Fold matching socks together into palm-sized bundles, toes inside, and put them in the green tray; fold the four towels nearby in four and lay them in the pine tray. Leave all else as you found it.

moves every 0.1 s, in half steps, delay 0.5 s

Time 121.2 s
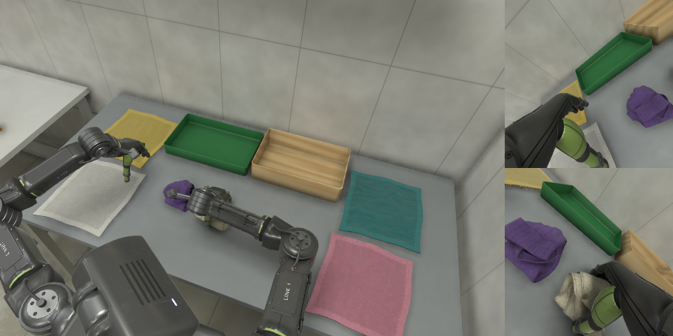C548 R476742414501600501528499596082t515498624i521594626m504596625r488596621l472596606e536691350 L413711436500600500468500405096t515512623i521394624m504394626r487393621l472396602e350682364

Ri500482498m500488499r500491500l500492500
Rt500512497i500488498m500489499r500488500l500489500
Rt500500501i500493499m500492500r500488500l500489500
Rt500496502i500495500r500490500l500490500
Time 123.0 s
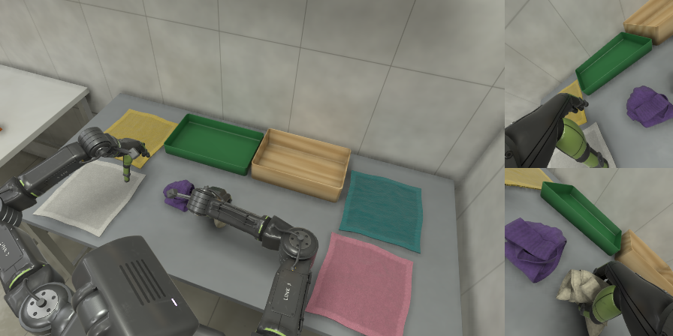C548 R476742414501600501528499596028t515526624i521568625m504569625r488564622l472565609e536691350 L413711436500600500468500405096t515512623i521394624m504394626r487393621l472396602e350682364

R516450499498498501500 L541506490
R527452499500496500500 L545506489500498500500
R537460498500494500500e532474487 L543506490
R543466498500494500500 L543506490500498500500
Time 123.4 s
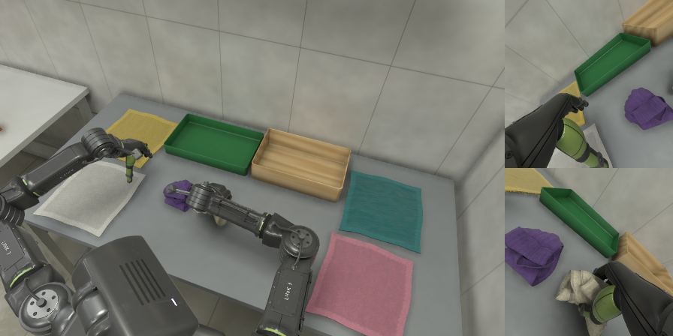C548 R476736415500600501528499596028t515525625i521568625m504569625r488564622l472565609e536689350 L416711436500600500468500405096t515512623i521394624m504394626r487393621l472396602e351682365

R545470498500494500500 L541506490e521494517
R548474499 L542506488500498500500
R548478501500496500500 L542508488
R549482505500494500500 L543514490501498502500
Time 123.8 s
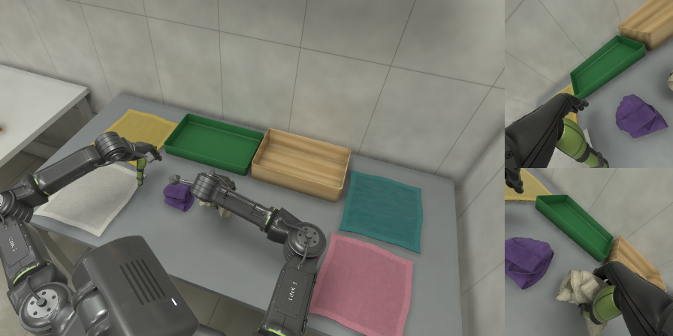C548 R480726415500600500526500597028t515525625i521568625m504569625r488564622l472565609e539684349 L425713435500600500470500405096t515512623i521394624m504394626r487393621l472396602e354682369

R550482509500492500500 L543514490500496500500
R548486509500492500500 L539512491
R542490509501494502500 L533512491
R534492509501494502500 L527512492
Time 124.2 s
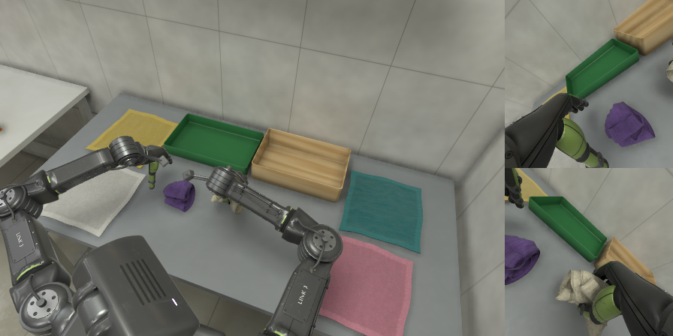C548 R491721415500600500522500597028t515525625i521568625m504569625r488564622l472565609e547680346 L434715433500600500471500404096t515512623i521394624m504394626r487393621l472396602e359682373

R529494508502496499500 L521510494500498500500
R518496503 L513504496
L505500496
hold
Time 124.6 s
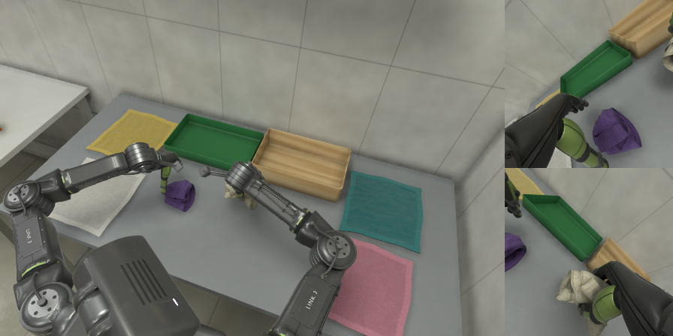C548 R501718417500600500517500599028t515525625i521568625m504569625r488564622l472565609e554680342 L442719431500600500473500404096t515512623i521394624m504394626r487393621l472396602e365683377

L499498498
hold
hold
hold
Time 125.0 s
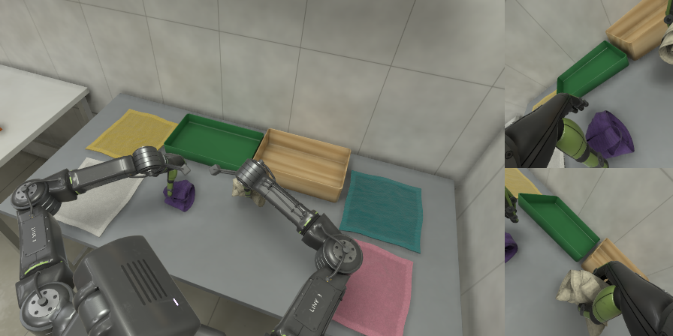C548 R506717419500600500515500599028t515525625i521568625m504569625r488564622l472565609e557680340 L446721430500600499474500403096t515512623i521394624m504394626r487393621l472396602e368684378

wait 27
L502510501
L504522507502502499500
L504530507
L503530503501502502500
L502532499
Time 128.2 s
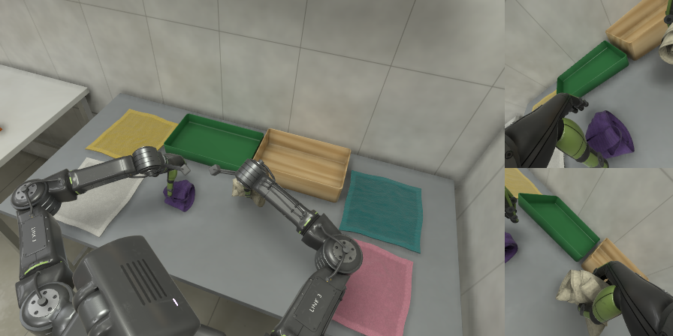C548 R506717419500600500515500599028t515525625i521568625m504569625r488564622l472565609e557680340 L446721430500600499474500403096t515512623i521394624m504394626r487393621l472396602e368684378

L501532496500502500500
L498534492
L497530490
L499528488502500499500
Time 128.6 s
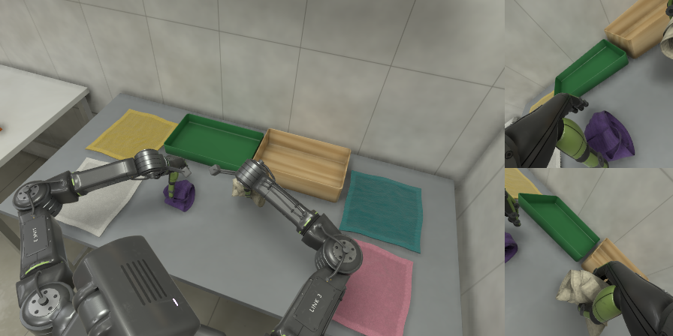C548 R506717419500600500515500599028t515525625i521568625m504569625r488564622l472565609e557680340 L447725432501600500473500404096t515512623i521394624m504394626r487393621l472396602e368686379

L499524488
L497520488502500499500
L497516490502500499500
L498508492
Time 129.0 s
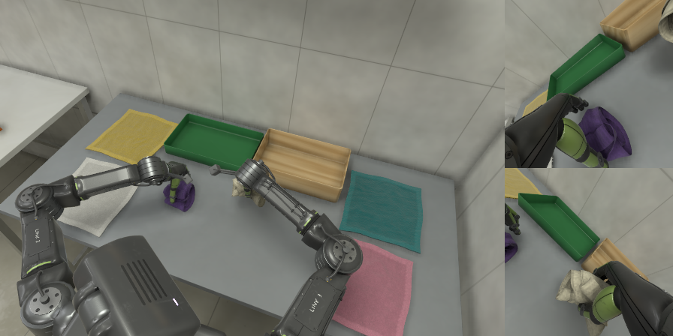C548 R506717419500600500515500599028t515525625i521568625m504569625r488564622l472565609e557680340 L446733432500600500472500404096t515512623i521394624m504394626r487393621l472396602e368689378

hold
hold
hold
hold
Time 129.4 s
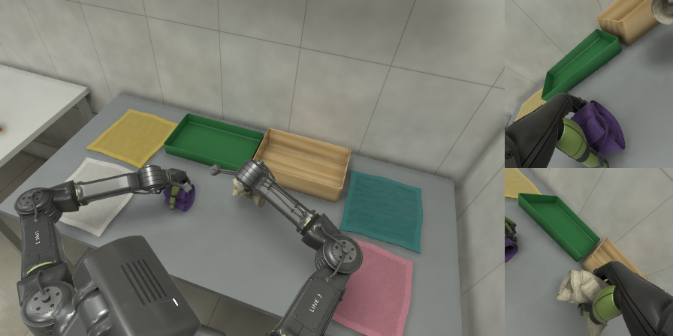C548 R506717419500600500515500599028t515525625i521568625m504569625r488564622l472565609e557680340 L446739430500600501472501404096t515512623i521394624m504394626r487393621l472396602e367691377

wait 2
Lt502490502m500507500r500506500l500505503
Lt504480502i501503501m500515501r500514503l499511505
Lt504479502i501511503m500515501r499514502l497511505
Lt503480500i501511503m500514500r499514501l498509504
Lt502487499i500511502m500514499r500514500l500509503
Li500508501m500513499r501513500l501506502
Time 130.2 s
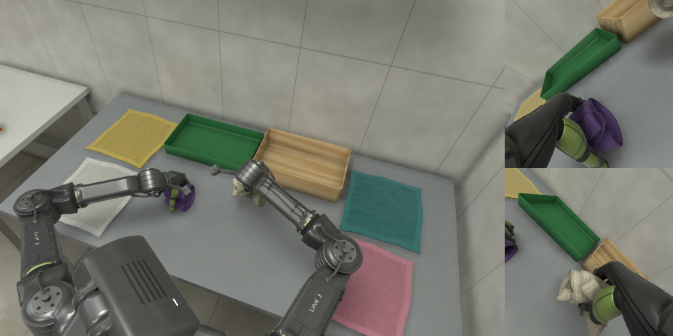C548 R506717419500600500515500599028t515525625i521568625m504569625r488564622l472565609e557680340 L446740429501600501472501404096t515512623i521394624m504394626r487394621l472396602e366692377

Li500507501m500511500r501510499l500502500
Lt500498500i500507500r500507498l500501500
Lm500503500l500502500
Ll501504500
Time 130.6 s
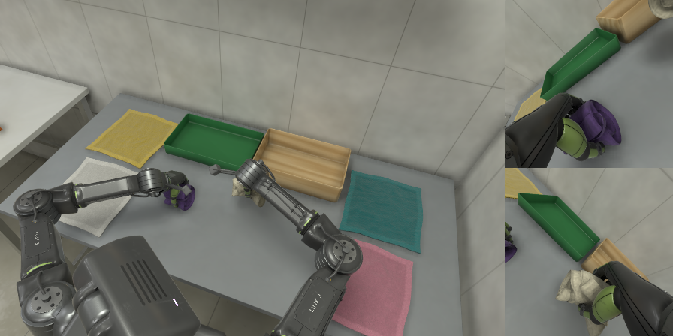C548 R506717419500600500515500599028t515525625i521568625m504569625r488564622l472565609e557680340 L446740429501600501472501404065t519488625i522404627m504412626r487411623l469408608e366692377

Li499505499
Li499505499l501503500
Li500505499l501504500
Li500505499l501505500
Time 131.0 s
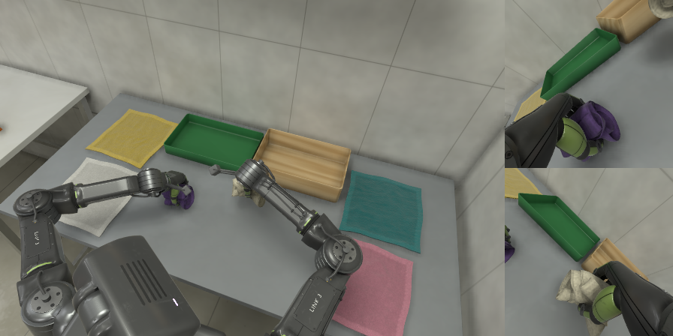C548 R506717419500600500515500599028t515525625i521568625m504569625r488564622l472565609e557680340 L446740429501600501472501404049t520483624i522414628m504424626r487423622l470413609e366692377

Li500505499l501504500
hold
hold
hold
hold
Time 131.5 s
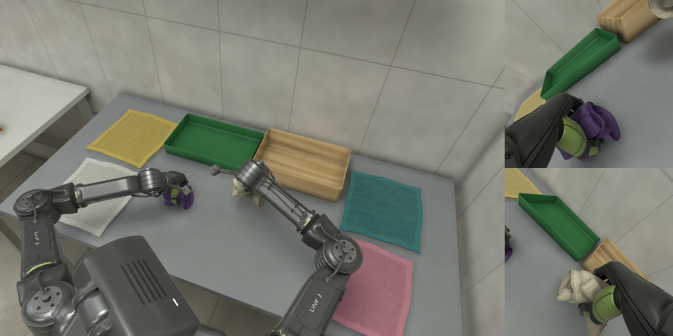C548 R506717419500600500515500599028t515525625i521568625m504569625r488564622l472565609e557680340 L446740429501600501472501404046t520483625i521420627m504424626r487424621l471418610e366692377

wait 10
R503498497500498500500 L502486499
L502474499500502500500
R508496498500496500500 L504462499500504500500
R510494497 L504454499500504500500
R514494498500496500500 L508448500498506501500
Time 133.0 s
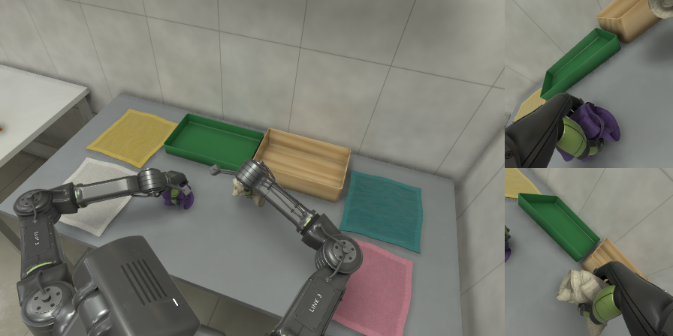C548 R506717419500600500515500599028t515525625i521568625m504569625r488564622l472565609e557680340 L446740429501600501472501404044t520483625i521424626m504424626r487424621l472422610e366692377

R518494497500494500500 L513446501498510501500
R524496497501494502500 L520450505498512501500
R526496497501494502500 L529456506500514500500
R526494497500492500500 L538462508500516500500
